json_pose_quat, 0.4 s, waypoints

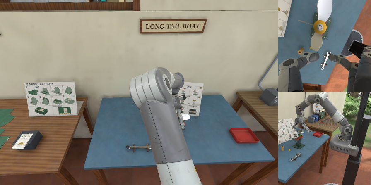R 612 -67 241, -7 -2 -100, -97 -25 7, 26, tips 0 -28 158, 30 122 160, 0 21 160, -30 124 157. Base. Camera 26 154 928, 78 -2 -63, -3 -100 0
{"arm": {"position": [0.612, -0.067, 0.241], "rotation": [0.028, 0.791, -0.611, -0.023], "gripper": 0.026, "thumb": [0.000, -0.028, 0.158], "index": [0.030, 0.122, 0.160], "middle": [0.000, 0.021, 0.160], "ring": [-0.030, 0.124, 0.157]}, "base": [0.000, 0.000, 0.000]}

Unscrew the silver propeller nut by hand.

{"arm": {"position": [0.641, -0.131, 0.257], "rotation": [0.027, 0.793, -0.609, -0.023], "gripper": 0.022, "thumb": [0.000, -0.024, 0.157], "index": [0.030, 0.126, 0.156], "middle": [0.000, 0.022, 0.160], "ring": [-0.030, 0.124, 0.156]}}
